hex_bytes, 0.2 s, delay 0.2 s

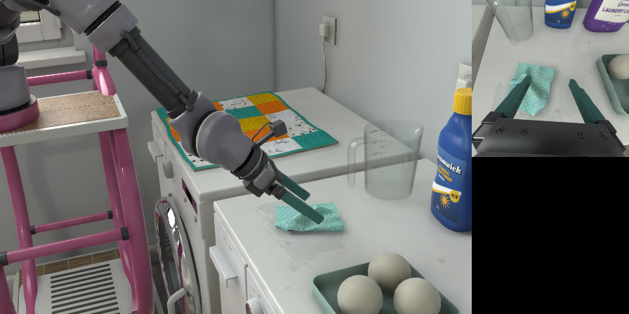R 117 529 909, 72 68 12, 16 0 -99, 80. Camera 1442, -2 42 91, 100 4 0

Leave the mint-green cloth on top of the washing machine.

85D7F5659800800800000
